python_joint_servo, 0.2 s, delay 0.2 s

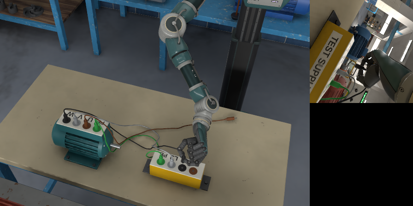R joints 67 29 -103 67 -24 -50 38, 767 -192 141, 71 -67 -21, 69 73 0, 2, tips 18 34 106, 19 57 108, 6 45 63, -10 43 56, -22 42 51. Torso joints 844. Base. Camera 1426 -138 1163, -65 -15 -75, -22 97 0
arm.servo_j([1.168, 0.504, -1.796, 1.169, -0.418, -0.872, 0.670])
arm.gripper.move(0.002)
arm.move_thumb(0.018, 0.034, 0.106)
arm.move_index(0.019, 0.057, 0.108)
arm.move_middle(0.006, 0.045, 0.063)
arm.move_ring(-0.010, 0.043, 0.056)
arm.move_little(-0.022, 0.042, 0.051)
torso.move(0.844)
base.move(0.000, 0.000, 0.000)

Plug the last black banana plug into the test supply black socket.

arm.servo_j([1.163, 0.501, -1.795, 1.156, -0.427, -0.865, 0.678])
arm.gripper.move(0.000)
arm.move_thumb(0.018, 0.040, 0.103)
arm.move_index(0.020, 0.049, 0.104)
